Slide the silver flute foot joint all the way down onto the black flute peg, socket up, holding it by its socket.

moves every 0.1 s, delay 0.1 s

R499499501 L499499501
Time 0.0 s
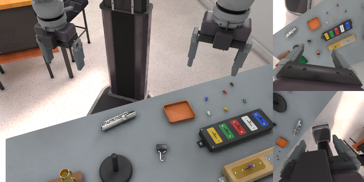C548 R454619380500600499405500532094e446505421 L553599355500600500595500468094e539489399

L494502504500501500500
L486507507499503500500
L477514510498505500500
L470521514498506499500
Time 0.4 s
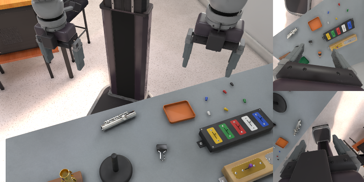C548 R454619380500600500405500532094e445505421 L549602356500600499594500465094e538489399

L466527515498507499500
L464532516497508500462
L465535516497508501500
L467537515497508501500
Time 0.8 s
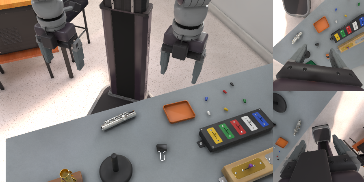C548 R454619380500600499405500532094e446505421 L534615363501600496589497455060e531493395

L468539515497508500500
L469540514497508500500
L469542512497509500500
L470543511497509500500
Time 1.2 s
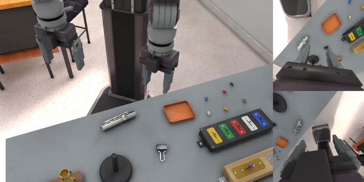C548 R454619380500600499405500532094e446505421 L522631368500600493584496446056e522505386

L474540510497515502500
L478536508498525505500
L483532506498527507500
L487528505499521507500
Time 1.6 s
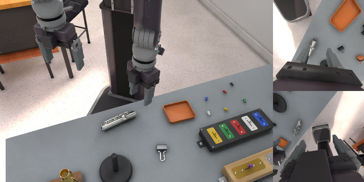C548 R454619380500600499405500532094e446505421 L509651372493599490564497423056e514522380

L490523503499513506500
L494518501499506503500
L497511500
hold
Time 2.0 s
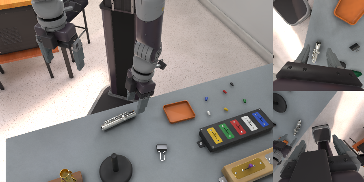C548 R454619380500600499405500532094e446505421 L506661373485599492550500413056e514534377

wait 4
L499499501
hold
hold
hold
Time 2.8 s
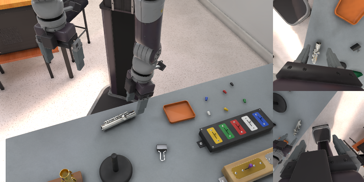C548 R454619380500600499405500532094e446505421 L506662373485599491550500413056e514535376

L499506501500500501500
L498515501
L498518500
L497517500500501500500
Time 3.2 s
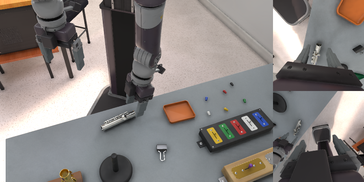C548 R454619380500600499405500532094e446505421 L505666373484598492550501413056e514539376

L497514501
L498510501
L499507500
L499504501
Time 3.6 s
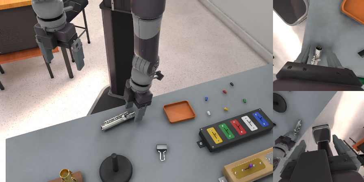C548 R454619380500600499405500532094e446505421 L504672373484598492549501413056e513545375

L499501501
hold
hold
L500499501500500500460
L500499501500500500460
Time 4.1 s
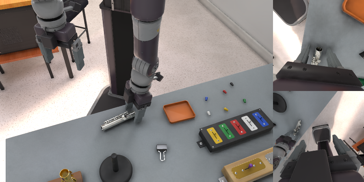C548 R454619380500600499405500532094e446505421 L504673373484598492549501413056e513547375

L500499501500500500460
L499499501500500500478
hold
hold
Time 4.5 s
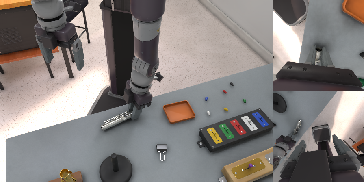C548 R454619380500600499405500532094e446505421 L504673373484598492549501413021e513547375

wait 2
L500492500
L500484499499501500500
L499475497495506501500
Re500501500 L497469493491512503500e505474500
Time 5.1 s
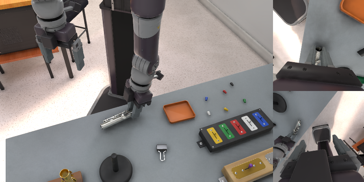C548 R454619380500600500405500532094e446505421 L504670372484598492549500413021e513543376

L496469490487518504500
L496472487482523504500
L496472484480525503500
L495472483479525501500
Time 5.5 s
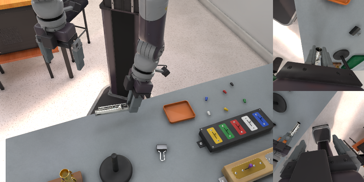C548 R454619380500600500405500532094e446505421 L503657367475594478525484404021e517533377

L494473482478525500500
L494473481478525500500
L495473480478524499500
L495474479477523497500
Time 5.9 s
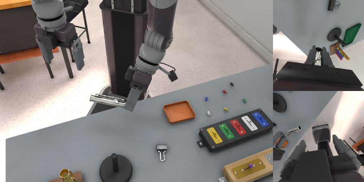C548 R454619380500600500405500532094e446505421 L501645359463584461488453412021e523527379

L494476479477522496500
L494476479476522496500
L494476479476521496500
L495477479476521495500
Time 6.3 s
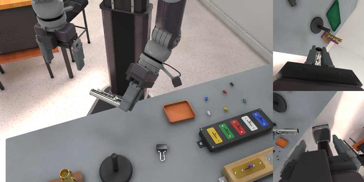C548 R454619380500600499405500532094e446505421 L498634349451570448458429443021e527524380

L495479479476521494500
L495480480476520494500
L494481481475519493500
L494482482474519493500
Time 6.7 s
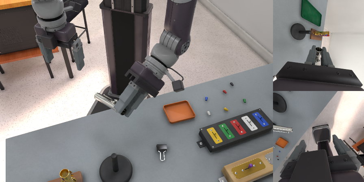C548 R454619380500600499405500532094e446505421 L496626340440557443441421483021e531525381

L495483483475518493500
L495485483475518493500
L495487484474518493500
L496488486474517493500
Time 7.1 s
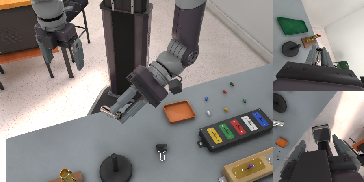C548 R454619380500600499405500532094e446505421 L493618331427540444435433537021e534528380

L496489488474517493500
L496491489473517493500
L496494491474516493500
L497495493476514494500
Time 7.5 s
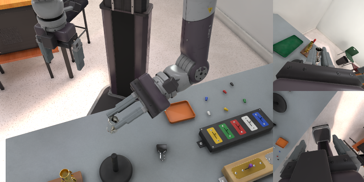C548 R454619380500600499405500532094e446505421 L492614324416526452445464576021e536535378

L498497495479512496500
L498499496483510497500
L498502497489506498500
L498504499495503499500
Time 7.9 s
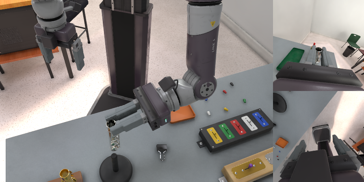C548 R454619380500600499405500532094e446505421 L491614321409518462461495592021e538542377

L499502500498501499500
hold
hold
hold
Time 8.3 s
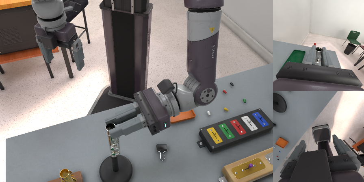C548 R454619380500600499405500532094e446505421 L490615320409518464463500593021e538545377

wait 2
L499501502
L498503502499500500500
L498504501
L499504501
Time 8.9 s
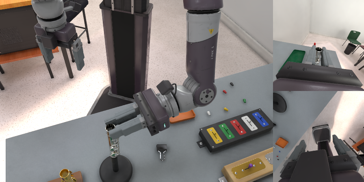C548 R454619380500600499405500532094e446505421 L490616321409518463463501593021e538546377

L499504502
L499504502
L499505501
L500504501
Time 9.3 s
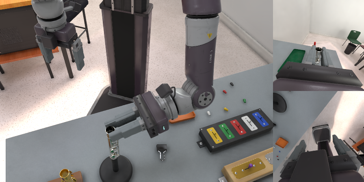C548 R454619380500600499405500532094e446505421 L490619321409518463463501593021e537548377

L500502501
hold
L499499502
hold
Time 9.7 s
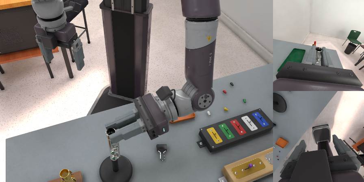C548 R454619380500600499405500532094e446505421 L490620320409518463463500593021e537550377

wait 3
L499498502
hold
hold
L499504501
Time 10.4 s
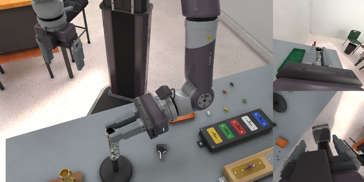C548 R454619380500600499405500532094e446505421 L490620321409518463463501593021e537550377

L499510501
L500516501
L500519501
L499521501
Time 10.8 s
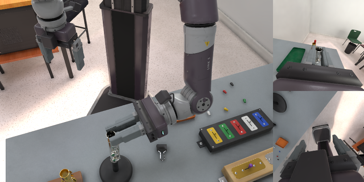C548 R454619380500600499405500532094e446505421 L490625321408518464463501593021e537555377

L499521501
Re500501498 L500519501e500520500
L500517501
L499514501
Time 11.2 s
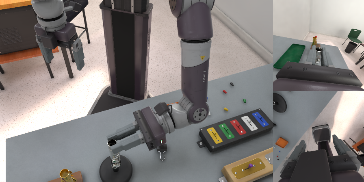C548 R454619380500600499405500532094e446505421 L490634320408517464463501593021e537565377

L499509501
L499506502
L499504501
L500502501
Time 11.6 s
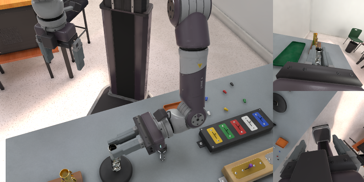C548 R454619380500600499405500532094e446505421 L490640321409518463463501593021e537571378

L500501501
L499500501
L499500501500500499500
hold
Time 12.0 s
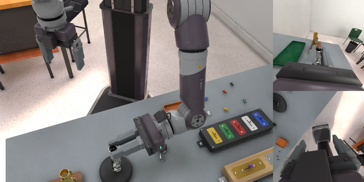C548 R454619380500600499405500532094e446505421 L490640320409517463463500593021e537572379

hold
L499499501500500500500
hold
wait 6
L499499501500500500529
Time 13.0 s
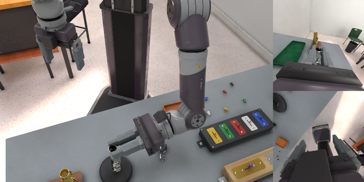C548 R454619380500600499405500532094e446505421 L490640320409518464463500593021e537572378

hold
hold
hold
hold
L502497503
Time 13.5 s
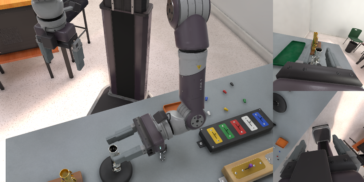C548 R454619380500600499405500532094e446505421 L490641320409518464463500593050e537572378

L506496505
L512493507500500499500
L518488509
L523483511
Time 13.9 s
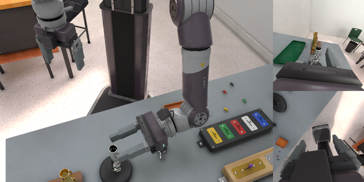C548 R454619380500600500405500532094e446505421 L493639322409518463463500593050e539569378

L526477512
L523474512
L517472510
L510473506
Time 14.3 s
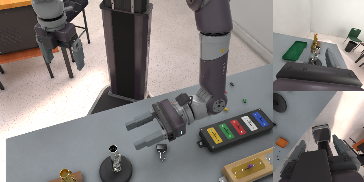C548 R454619380500600500405500532094e446505421 L504630326409519463462500593050e547559379

L505478503
L501485502
hold
hold
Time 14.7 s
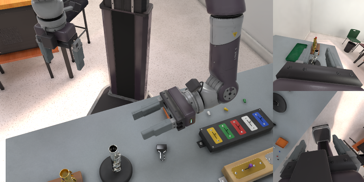C548 R454619380500600500405500532094e446505421 L507621327409519463463500593050e550549380

hold
hold
hold
hold
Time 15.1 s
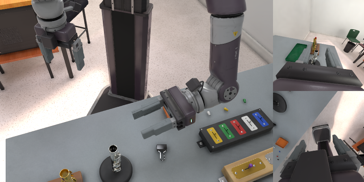C548 R454619380500600499405500532094e446505421 L507621327409518464463500593050e550549380

hold
hold
hold
hold
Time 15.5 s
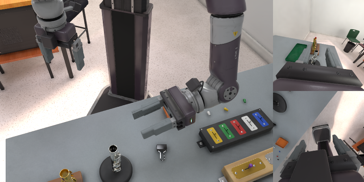C548 R454619380500600499405500532094e446505421 L507621327409518464463500593050e550549380

hold
hold
hold
hold
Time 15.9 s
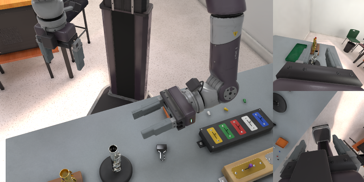C548 R454619380500600499405500532094e446505421 L507621327409518464463500593050e550549380

done
